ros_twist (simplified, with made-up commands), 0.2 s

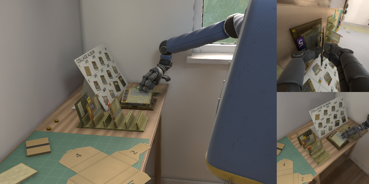R 758 -512 65, -1 94 -34, -16 33 93, 0, tips 0 -11 176, 15 9 178, -15 9 178. Base. Camera -86 861 654, 51 -79 -35, -85 -53 -2

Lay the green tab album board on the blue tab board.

twist: {linear: {x: 0.002, y: 0.004, z: -0.008}, angular: {x: -0.20, y: 0.01, z: -0.04}}
gripper: {position: 0.000}
thumb: {thumb_x: 0.000, thumb_y: 0.000, thumb_z: 0.000}
index: {index_x: 0.000, index_y: 0.000, index_z: 0.000}
middle: {middle_x: 0.000, middle_y: 0.000, middle_z: 0.000}
cmd_vel: {linear: {x: 0.000, y: 0.000}, angular: {z: 0.00}}
